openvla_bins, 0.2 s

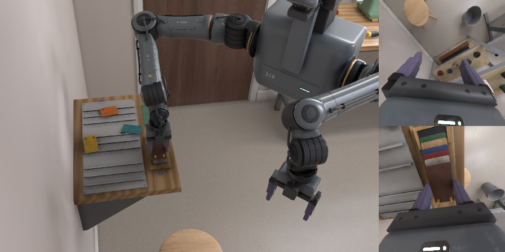R -122 88 1704, -5 70 71, 98 -9 16, 53. L 256 201 1112, -5 70 71, 83 42 -36, 94. Base. Camera 1331, 5 -70 -71

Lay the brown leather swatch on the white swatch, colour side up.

128 134 134 128 128 128 134 128 128 128 128 128 128 255 128 128 128
